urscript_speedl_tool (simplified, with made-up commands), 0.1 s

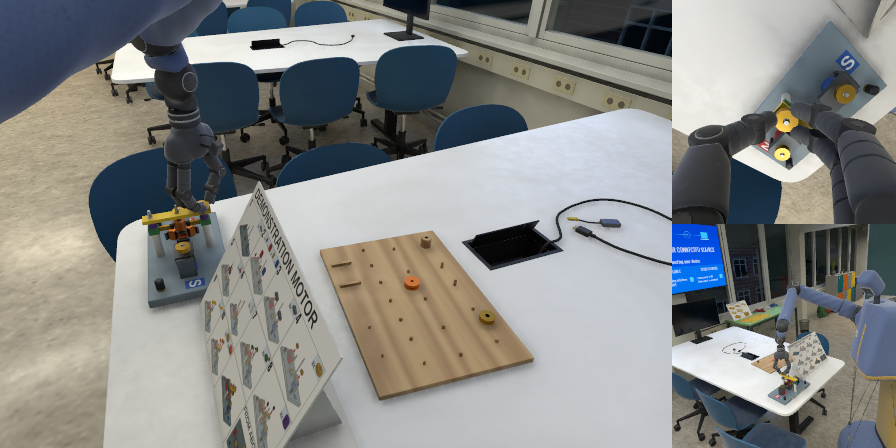R -298 504 846, 1 100 1, -56 1 -83, 15, tips 0 -20 176, 15 17 177, -15 19 177. Base. Camera 650, 0 56 83, 100 1 0

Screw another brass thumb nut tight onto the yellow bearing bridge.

speedl(in_tool([0.000, 0.000, 0.000, 0.00, 0.00, 0.00]), a=5)
rq_move(252)
set_thumb([0.000, -0.140, 0.050])
set_index([0.000, 0.080, 0.030])
set_middle([0.000, 0.080, 0.030])
set_base([0.000, 0.000, 0.00])
